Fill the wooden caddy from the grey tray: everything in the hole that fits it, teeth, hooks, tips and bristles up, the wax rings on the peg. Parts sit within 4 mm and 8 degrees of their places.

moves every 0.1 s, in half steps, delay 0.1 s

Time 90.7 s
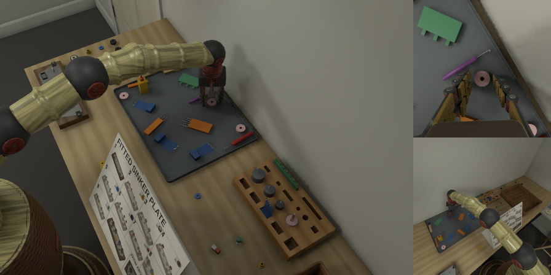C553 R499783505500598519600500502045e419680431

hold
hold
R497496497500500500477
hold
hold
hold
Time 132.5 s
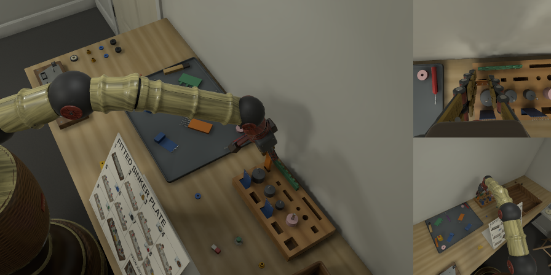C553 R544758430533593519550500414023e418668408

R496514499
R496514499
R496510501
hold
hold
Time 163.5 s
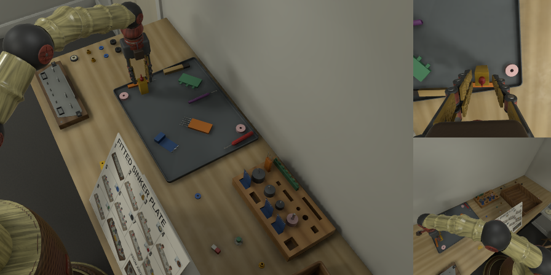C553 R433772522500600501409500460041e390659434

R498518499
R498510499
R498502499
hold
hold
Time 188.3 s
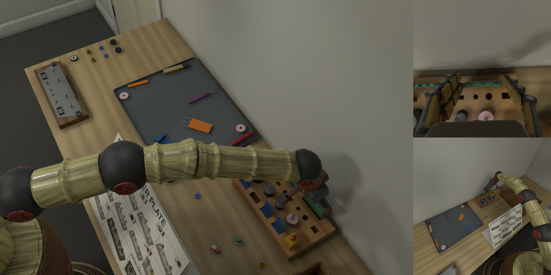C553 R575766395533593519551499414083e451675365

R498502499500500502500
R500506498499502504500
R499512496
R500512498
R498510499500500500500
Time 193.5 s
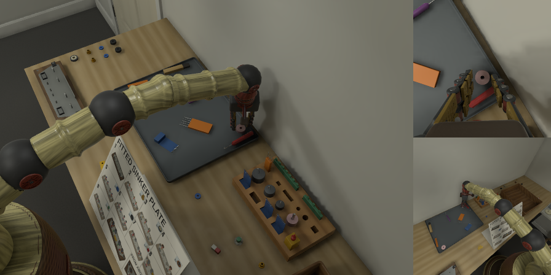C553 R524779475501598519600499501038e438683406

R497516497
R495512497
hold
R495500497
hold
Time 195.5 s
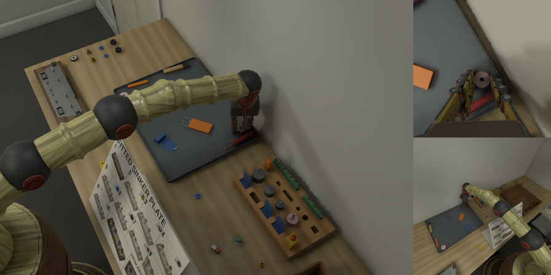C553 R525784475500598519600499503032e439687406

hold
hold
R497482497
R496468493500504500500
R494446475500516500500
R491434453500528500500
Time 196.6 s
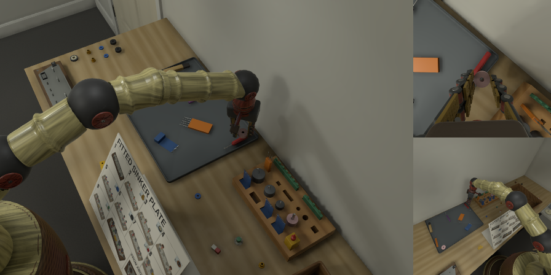C553 R525766455507598518594500465032e433661394

R523458380498554500500
R525458379498554500500
R529462378500552500500
R533464379500546500500
R538468380500538500500
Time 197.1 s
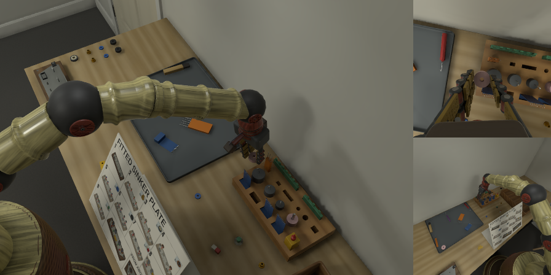C553 R532756424514598513567500426032e431648380

R542474381498524500500
R545480383
R552492387
R558506398500502498500
R564524421
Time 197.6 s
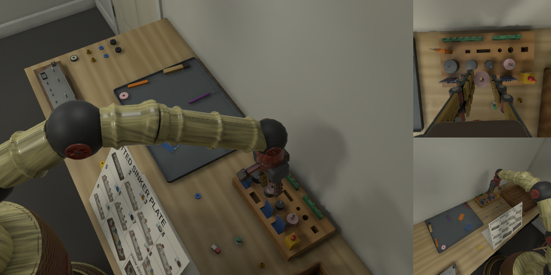C553 R544751395516598510552500415032e435648366

R560536447
R546536475
R527524492
R509508502
Re517514502
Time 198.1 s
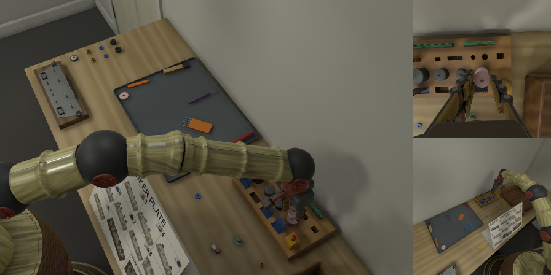C553 R557759383516598510551500414032e445661361

R496496501
hold
hold
R498498499
R498498499498498500500
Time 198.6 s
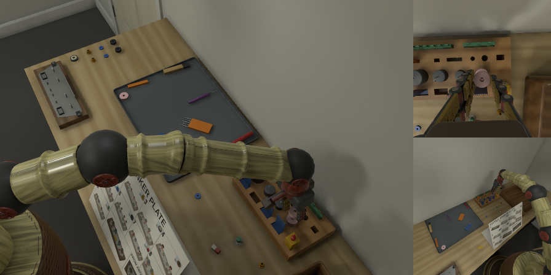C553 R558760383517598509551500414032e445661361

hold
R498498500500500500500
hold
hold
hold
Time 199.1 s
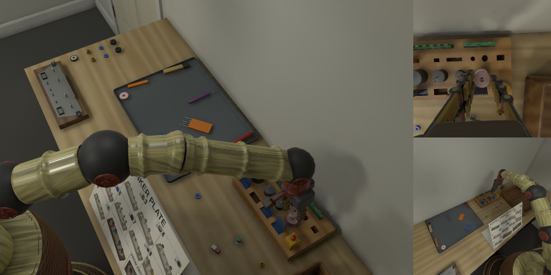C553 R558760383516598509551499414032e446662362

hold
hold
R498496500
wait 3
R496500499
R496502499
R496506499
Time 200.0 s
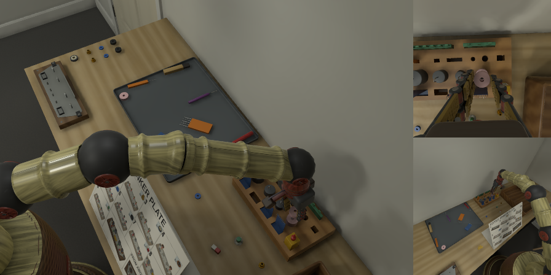C553 R558760383517598509551499414032e446662362

R498508499
R498510499
R498508499
hold
Re515516503
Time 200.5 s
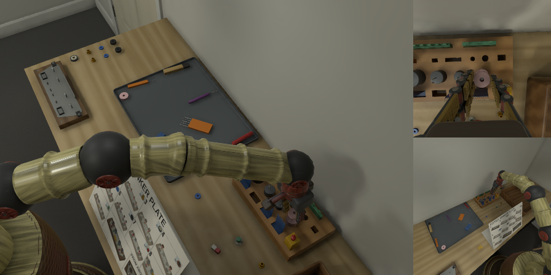C553 R558763383516598509551499414032e446663362

hold
hold
R498510499
R498522499
R498530499
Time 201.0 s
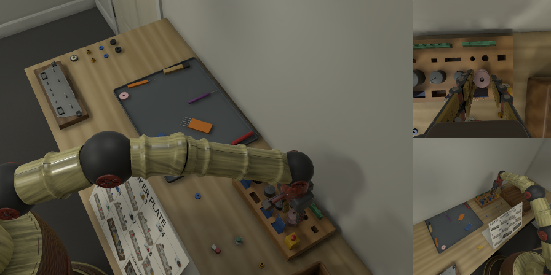C553 R558764383517598509551499414032e446663362

R496524499500500500510
R496512499
hold
hold
R498496499
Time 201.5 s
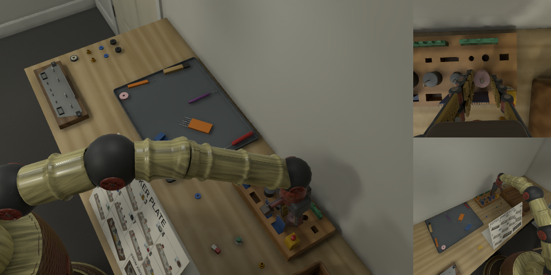C553 R558770383516598509551499414035e447665362

hold
hold
hold
R498480499
R496462501
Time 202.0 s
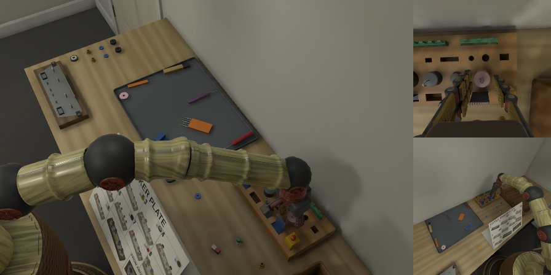C553 R558770383516598509551499414042e447665362

R491436512500500500500
R478426530499502502465
R463432562499502504500
R445458591497504505500
R436480612497504505500
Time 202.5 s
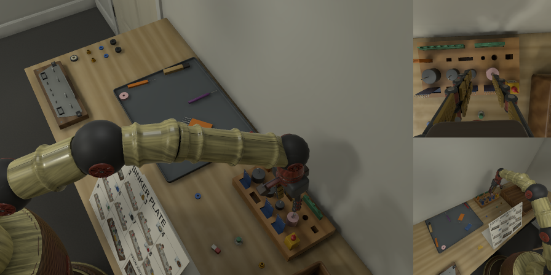C553 R552755392515599508551500414042e443658365

R431488619497504505500
R429494619499504506500
R429498617499502506500
R430500615499502506500
R432500614499504504500
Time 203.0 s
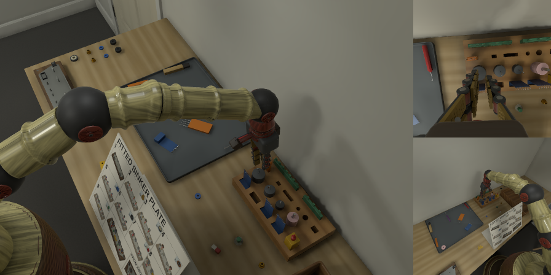C553 R535754422511599505548499412010e435651380

R430502615499504504500
R431504617499502504500
R431506617499502504500
R430508615501504504500
R430508615501504504500
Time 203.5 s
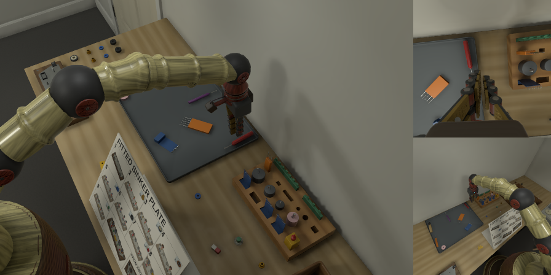C553 R518756453508600503545499411005e428652396

R432508614499504506500
R432512614
R432516614499504504500
R430520615499504504500
R434524612499504504500
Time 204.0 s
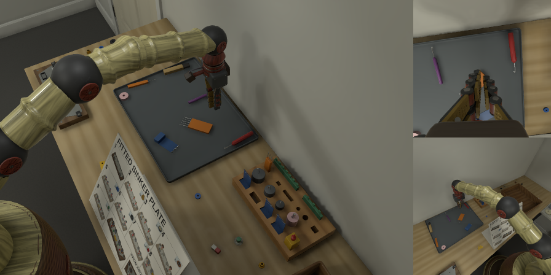C553 R500760483504600501542499409005e422661412

R439532600501502504500
R448536586501502504500
R464532558501502504500
R478524530501502504500
R489510507
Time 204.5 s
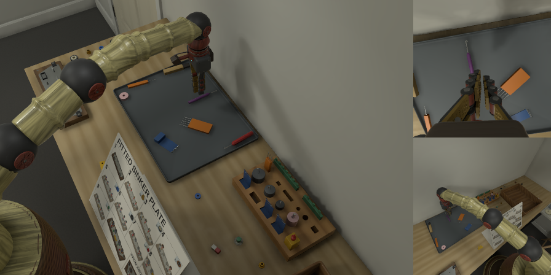C553 R488769506501600499540499408005e418678427

hold
R497494497
R497496497
hold
hold
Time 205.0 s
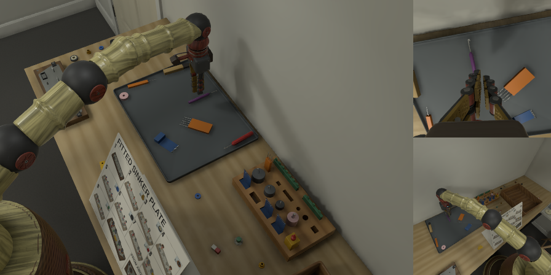C553 R487770507500600500539500408005e418681428

B499504500
B496513500
B492523499
B489531499
B487538500
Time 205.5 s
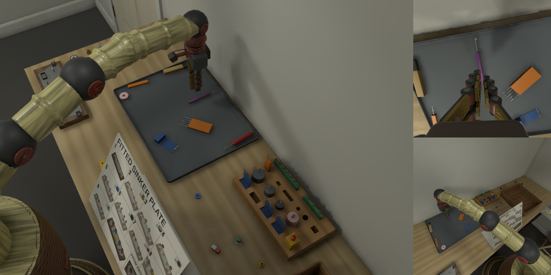C553 R484770512500600500539500408005e416681432

B485544500
B483547500
B483548500
B483548500
B484546500
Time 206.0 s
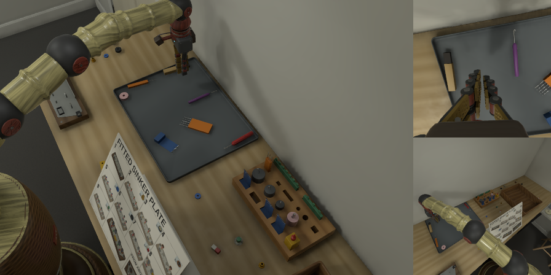C553 R470770533500600500539500408005e403681452

B486540500
B489533500
B491526500
B494517500
hold
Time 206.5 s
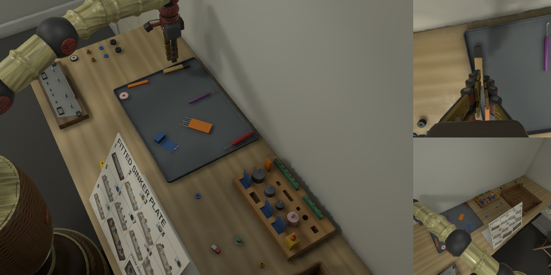C553 R461770548500600500539500408005e392680468

hold
hold
hold
hold
R493512497
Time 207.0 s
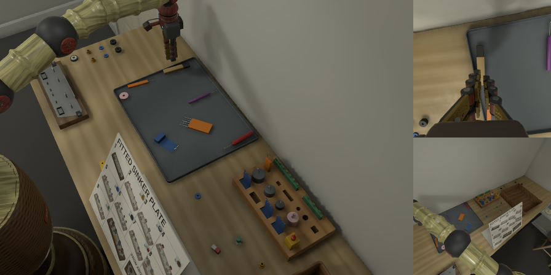C553 R460770549500600500539500408005e391680470

R495524495
R495534495
R495528497
R495516497
hold
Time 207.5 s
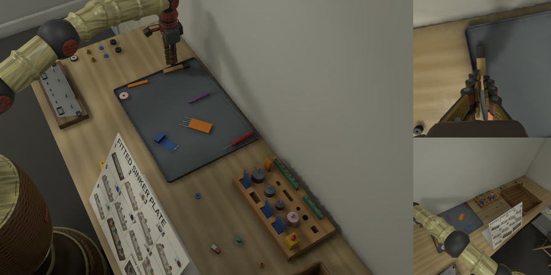C553 R460777549500600500539500408005e392683471

hold
hold
R500512498
R500526498500502498500
R498530499
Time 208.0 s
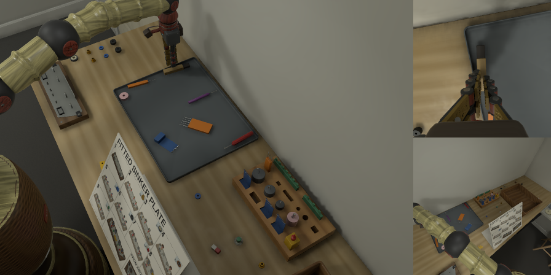C553 R460779549500600500539500408005e392684471

R498518499
R497506497
R498502490
R499502478500500500497
R502502465
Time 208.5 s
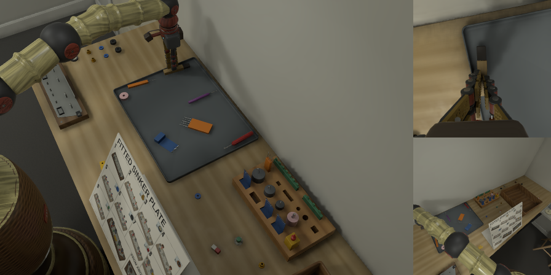C553 R460783549501600500538500408004e392687472

R504502456500500500503
R504502456500500500497
R503500470500500500507
R499498486
R497488497
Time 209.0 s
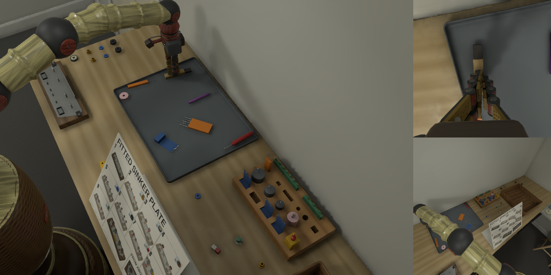C553 R462783541500600500538500408000e393679467

R498476499
R499472502
R501474506500500500527
R502480510
R505484513
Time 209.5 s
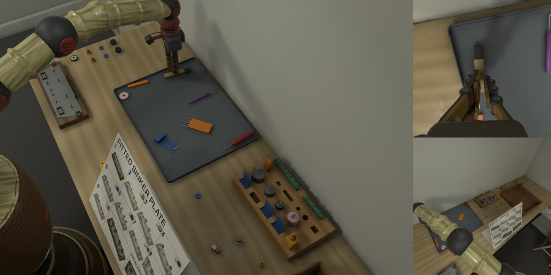C553 R462779542500600500538500408011e393678467

R502488508
hold
hold
hold
hold
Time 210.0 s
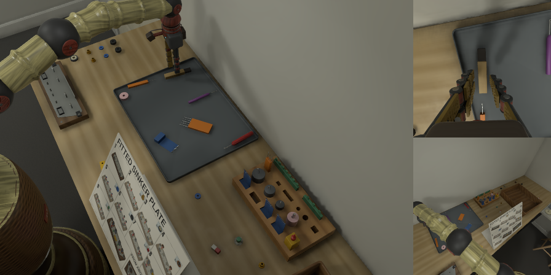C553 R463778544500600500538500408031e393681468

hold
R501506498
R503516497502502500500
R501526496
R499528496
R497524497
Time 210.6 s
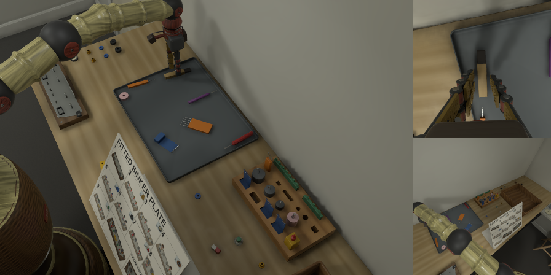C553 R464781544500600500538500407031e394683469

R497516497
R497506497
hold
hold
R497496497500500500490
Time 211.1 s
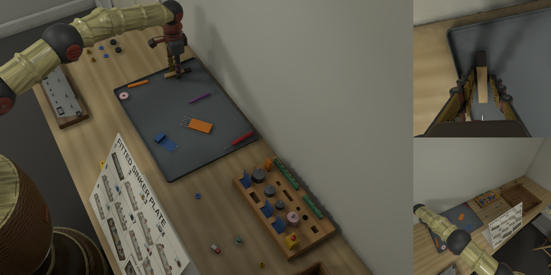C553 R464785544500600500538500407031e394686469

R497496497500500500490
R497496497500500500478
hold
hold
hold
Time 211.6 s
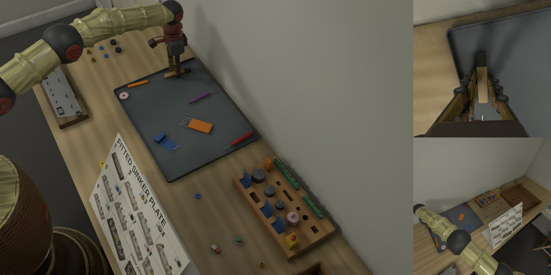C553 R464786544500600500538500407021e394686469

hold
hold
hold
hold
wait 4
R497486495502506500500
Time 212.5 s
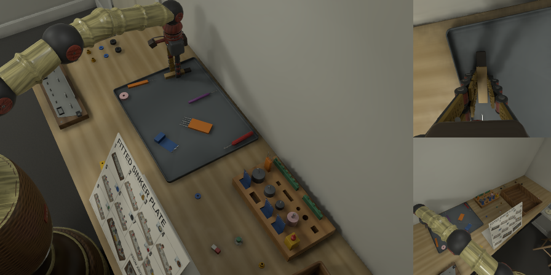C553 R464786544500600500538500407019e394686469

R499478494502516500500
R502472489500536500500
R506474482500558500500
R511482475500576500500
R514488470500584500500
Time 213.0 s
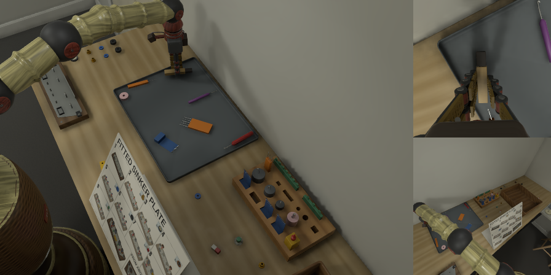C553 R465781542501600501507501400019e394682468

R514498470500586502500
R512502473500584500500
R508504480500566500500
R503502487500546500500
R500498492500524500500
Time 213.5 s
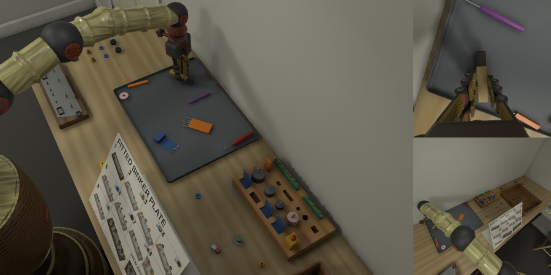C553 R468782536500600501443501418019e396680465

hold
hold
hold
R497502497
R495510497
R495514497
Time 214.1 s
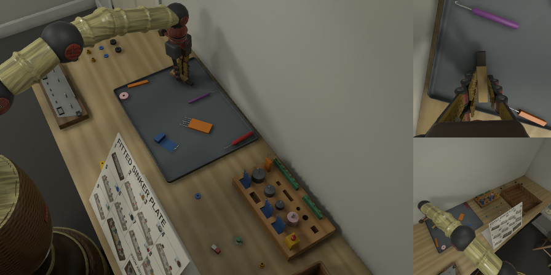C553 R469783536500600501438500422019e397680465

R498510499500500498510
R497502497500500498509
R497498497
hold
hold
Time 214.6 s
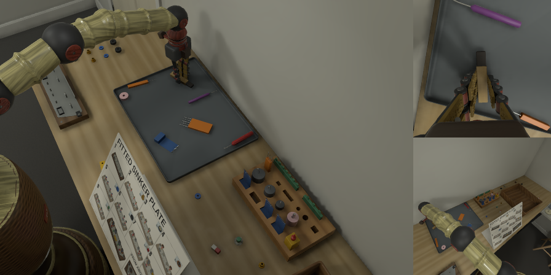C553 R468785536501600500438500422022e396682465

hold
hold
hold
hold
hold
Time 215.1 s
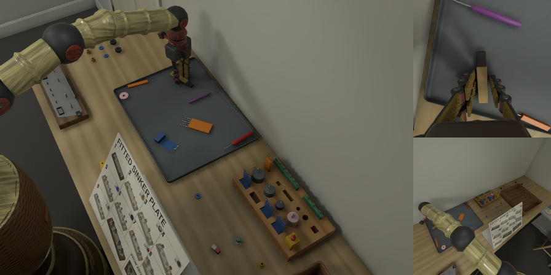C553 R468785536501600500438500422028e396682465

hold
R499484496
R501472494502494501503
R503462493503472503500
R504464491503450503500
R503472493505428505500
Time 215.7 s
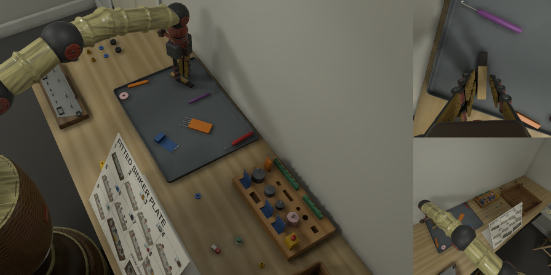C553 R469781535499600501448501415028e397680464

R501482496508412506500
R499490494510404506500
R501492494511402504500
R501490494513404503500
R501490494515404503500
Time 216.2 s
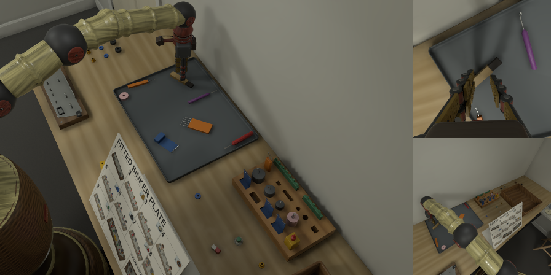C553 R470778535493600505524507403031e399680462

R499492494516404500500
R499492494518404500500
R501490494520404497500
R501490494522404497500
R501492494524404496500
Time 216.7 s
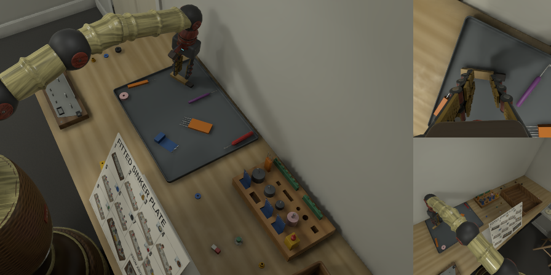C553 R471776534486598511588518457031e402682460

R501492494526404496500
R501494494527406494500
R501494494529408491500
R497496495529408491500
R497498495528412489500
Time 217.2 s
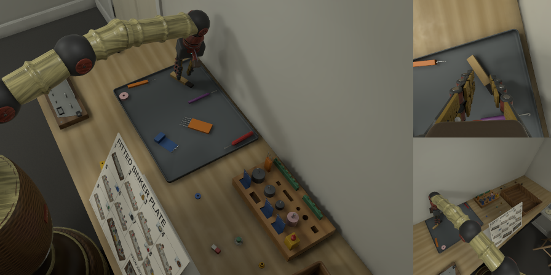C553 R472776533478596518591513540031e405685457

R497498497524430490500
R497496497517452494500
R497496497509476496500
R497498497504492499500
hold
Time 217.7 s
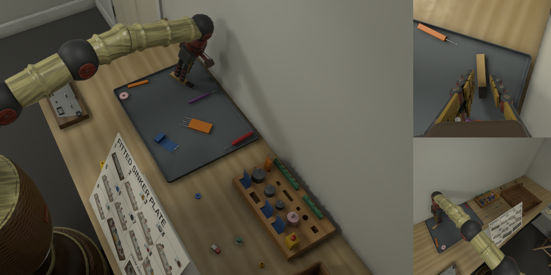C553 R472776533475594522563499578031e407687455

hold
R495504495500498500500
R493514496
R493524496
R495524497
